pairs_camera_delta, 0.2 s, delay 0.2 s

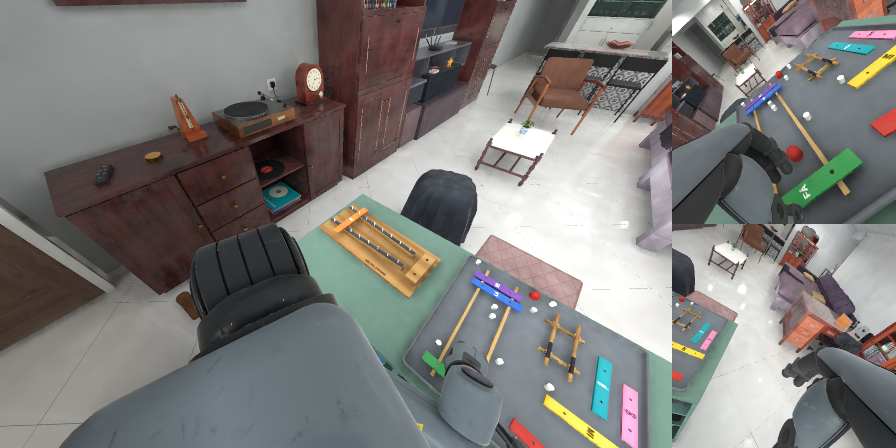R 488 426 -119, 0 70 72, 88 -34 33, 96, tips 17 -13 122, 29 106 123, 6 107 125, -18 107 121. L 284 354 523, -1 70 72, -68 52 -51, 34, tips 17 -21 123, 26 -72 125, 6 -72 125, -13 -40 66. Base. Head 62 46. Camera 681, 0 -70 -72

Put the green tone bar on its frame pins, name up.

R: position x=+0 y=+0 z=+0 thumb thumb_x=+0 thumb_y=+0 thumb_z=+0 | L: position x=+4 y=+8 z=+7 rotation rx=-0.1 ry=+0.0 rz=+0.0 grip=+1 thumb thumb_x=+0 thumb_y=+0 thumb_z=+0 index index_x=+0 index_y=+0 index_z=+0 middle middle_x=+0 middle_y=+0 middle_z=+0 ring ring_x=+0 ring_y=+0 ring_z=+0 | base forward=+0 left=+0 turn_left=+0.0
